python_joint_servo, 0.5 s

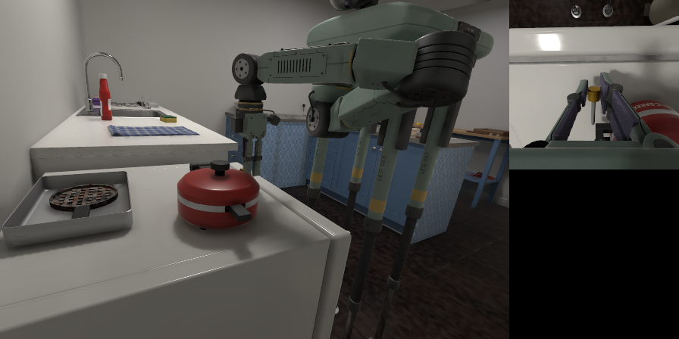R joints -77 107 73 140 -117 -89 -64, 501 12 905, -6 0 -100, 2 100 0, 20. Torso joints 619. Base. Camera 805 571 1094, -48 -83 -29, -88 48 8
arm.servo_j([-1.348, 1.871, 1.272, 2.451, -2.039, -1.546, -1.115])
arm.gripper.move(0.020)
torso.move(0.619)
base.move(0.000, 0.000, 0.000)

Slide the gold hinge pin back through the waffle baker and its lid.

arm.servo_j([-1.400, 1.877, 1.184, 2.446, -2.063, -1.569, -1.111])
arm.gripper.move(0.014)
